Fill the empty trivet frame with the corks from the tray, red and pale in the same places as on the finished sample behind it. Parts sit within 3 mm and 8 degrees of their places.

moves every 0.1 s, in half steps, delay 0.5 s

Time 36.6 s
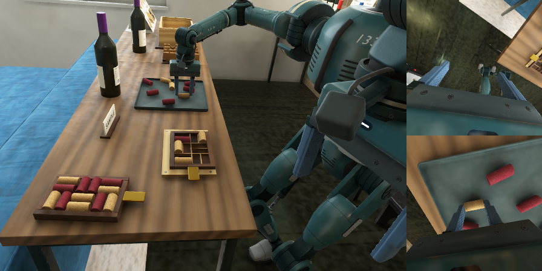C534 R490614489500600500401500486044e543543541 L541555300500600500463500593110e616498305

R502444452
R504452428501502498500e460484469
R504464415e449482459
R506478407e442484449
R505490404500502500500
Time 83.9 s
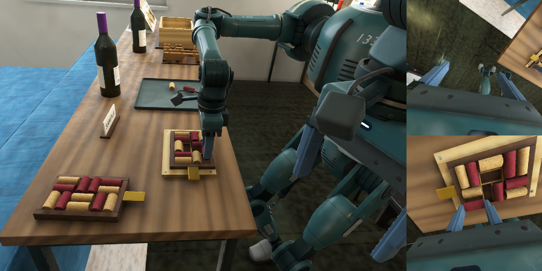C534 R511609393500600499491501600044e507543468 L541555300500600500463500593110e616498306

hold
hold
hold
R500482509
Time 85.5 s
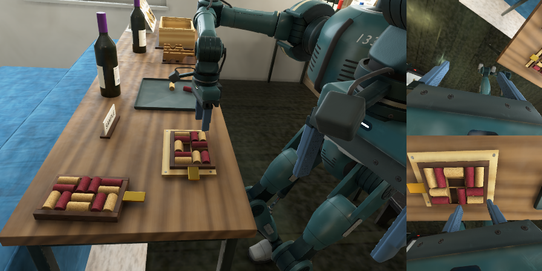C534 R507602420500600499468501595055e509538493 L541555300500600500463500593110e616498306

R485504604501472498500
R485508604502472501500
R484508606502472501500
R484510606500474500500
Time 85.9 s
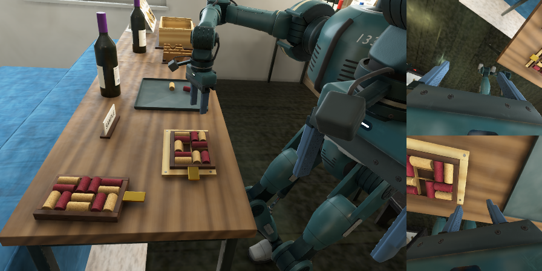C534 R504601442500600499450501586055e517539514 L541555300500600500463500593110e616498306

R483512603500474500500
R483514603502472501500
R485516602502472501500
R486516596500472500500
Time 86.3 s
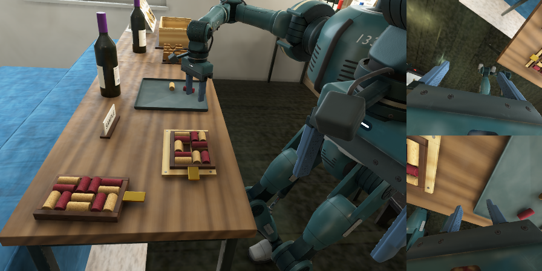C534 R501603464500600499433500574055e530540531 L541555300500600500463500593110e616498306

R487516585500472500500
R490514566502472501500
R493512550502474501500
R496508527500484500500
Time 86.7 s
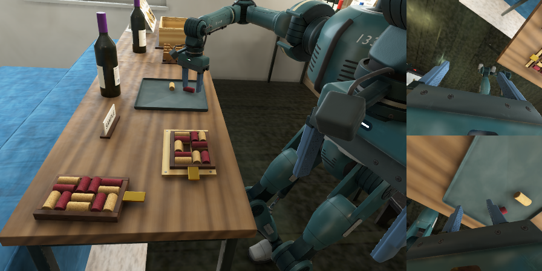C534 R497605486500600499420500560055e545542542 L541555300500600500463500593110e616498306

R497502510500494500500
R500500500
hold
hold
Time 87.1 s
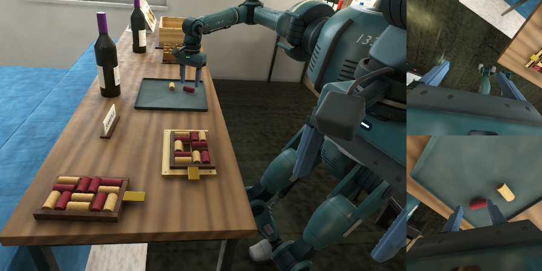C534 R495608502500600500409500542055e555543547 L541555300500600500463500593110e616498306

hold
R500512500
R498524499
R500526500
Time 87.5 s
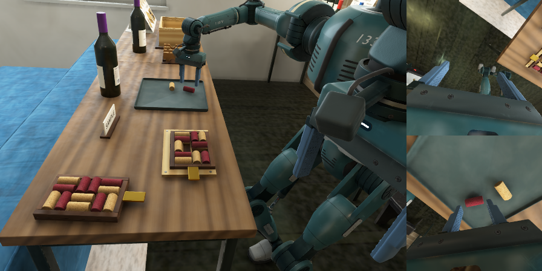C534 R495609505500600499407500537055e556543548 L541555300500600500463500593110e616498306

R500518500
R500510500
hold
hold
R500500500500500500486
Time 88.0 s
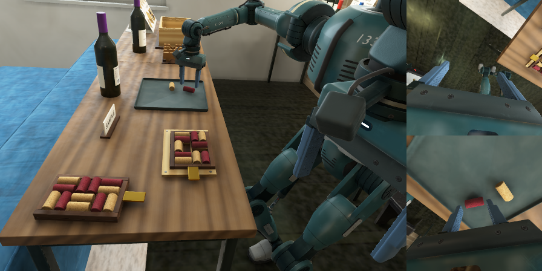C534 R495611505500600500407500538055e556543547 L541555300500600500463500593110e616498306

hold
hold
hold
hold
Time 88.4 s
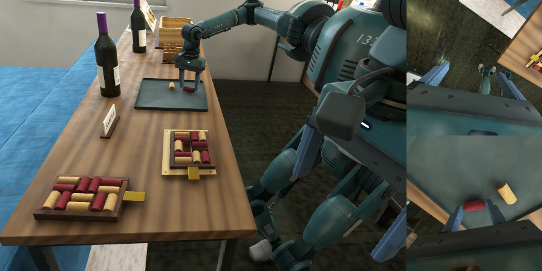C534 R495614505500600500407500538055e555543547 L541555300500600500463500593110e616498306

R500500500500500500496
hold
hold
R500482496
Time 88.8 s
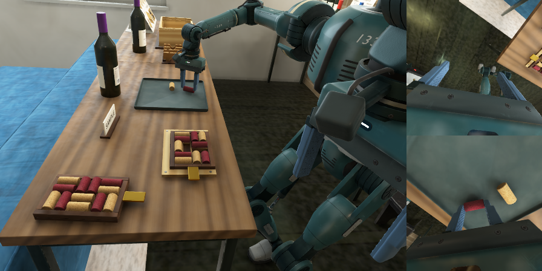C534 R495614505500600500407500538044e555543547 L541555300500600500463500593110e616498306

R503462486
R505450467500496500500
R507448445500490500500
R508454419501488498500
R513464402501488498500
R515476393500488500500e435486464 Le498500499
R514484391500486500500
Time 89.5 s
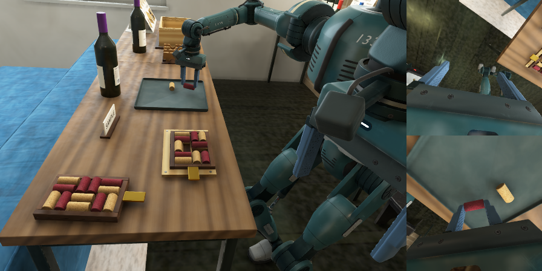C534 R495609503500600500407500537044e555543547 L541555300500600500463500593110e616498306

R514490391500486500500
R514498391498486499500
R514500391498488499500
R515504389498488499500
